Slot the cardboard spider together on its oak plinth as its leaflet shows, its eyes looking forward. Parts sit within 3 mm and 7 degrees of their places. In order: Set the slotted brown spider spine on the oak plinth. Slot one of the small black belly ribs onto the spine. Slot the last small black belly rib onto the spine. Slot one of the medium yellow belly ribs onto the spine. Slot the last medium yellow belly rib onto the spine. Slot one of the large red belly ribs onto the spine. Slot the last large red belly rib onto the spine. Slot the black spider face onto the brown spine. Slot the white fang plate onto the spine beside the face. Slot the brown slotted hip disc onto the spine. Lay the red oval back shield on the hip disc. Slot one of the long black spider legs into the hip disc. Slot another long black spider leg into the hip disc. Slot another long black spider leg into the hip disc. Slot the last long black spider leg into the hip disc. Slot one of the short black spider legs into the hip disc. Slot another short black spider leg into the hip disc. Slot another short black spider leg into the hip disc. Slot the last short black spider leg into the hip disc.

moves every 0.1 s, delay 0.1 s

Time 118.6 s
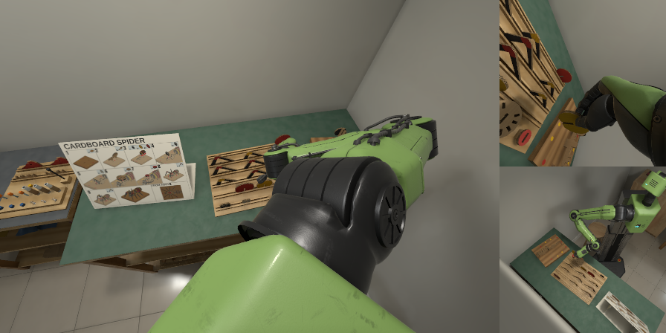C559 R542647347564576510485499599001t515539625i523556625m506555626r490542556e583583317 E448558

Rt500512496m500492496r500501500 B500500430
B500500427
R501500499 B500500428
B500500431
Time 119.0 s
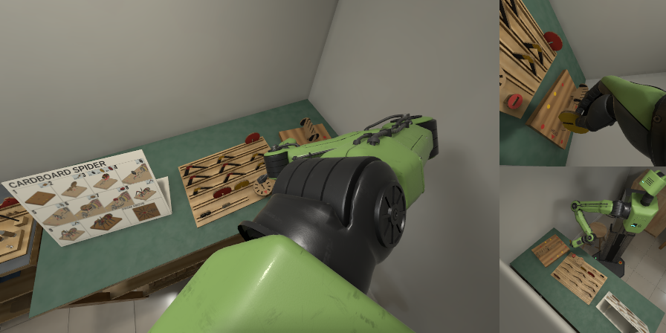C559 R542647347564577510485499599001t515539625i523556625m506555626r490543556e582583318 E448558

B500500437
R499499500 B500500447
B500500459
B500500472
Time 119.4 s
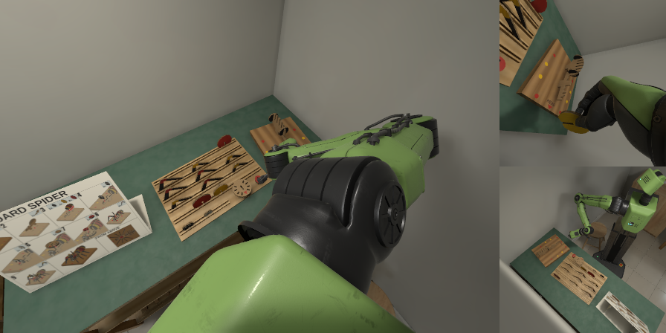C558 R542647347564577510485499599001t515539625i523556625m506555626r490543556e583582317 E448558

B500500486
R498499501
hold
hold
